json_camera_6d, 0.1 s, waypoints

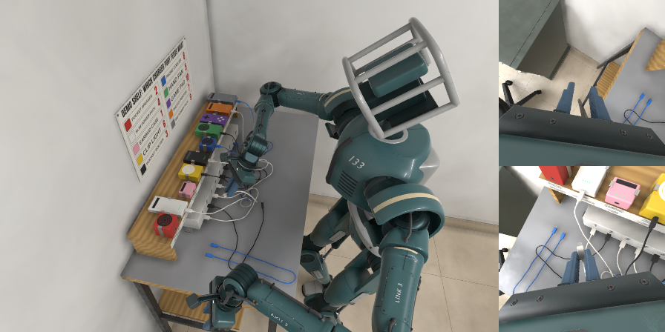R -72 92 1153, -46 76 47, -41 -65 64, 11. L -106 388 823, -42 67 62, -9 -71 70, 28. Base. Camera 1060, -1 -71 -71
{"right": {"position": [-0.072, 0.092, 1.153], "rotation": [-0.786, -0.100, -0.610, -0.415, -0.647, 0.640], "gripper": 0.011}, "left": {"position": [-0.106, 0.388, 0.823], "rotation": [-0.903, -0.239, -0.356, -0.090, -0.706, 0.703], "gripper": 0.028}, "base": [0.000, 0.000, 0.000]}

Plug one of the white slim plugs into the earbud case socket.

{"right": {"position": [-0.096, 0.089, 1.164], "rotation": [-0.856, -0.267, -0.443, -0.139, -0.706, 0.695], "gripper": 0.000}, "left": {"position": [-0.106, 0.389, 0.823], "rotation": [-0.903, -0.239, -0.356, -0.090, -0.706, 0.702], "gripper": 0.028}, "base": [0.000, 0.000, 0.000]}
